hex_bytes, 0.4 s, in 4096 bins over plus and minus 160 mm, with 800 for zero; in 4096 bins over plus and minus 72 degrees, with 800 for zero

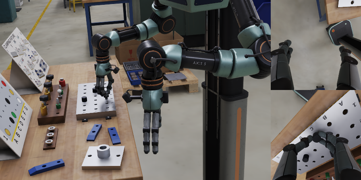R -175 659 1651, 0 100 0, -52 0 -85, 14, tips 0 -16 145, 12 15 146, -12 16 147. L 21 530 981, 0 100 0, 19 0 98, 126, tips 0 75 145, 12 -74 147, -12 -74 147. Base. Camera 692, -2 37 93, 100 6 0

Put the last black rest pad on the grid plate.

7FD7F888A800800800FFC800800800800800800800800800800800800800800800000800800800800800800800800800800800800
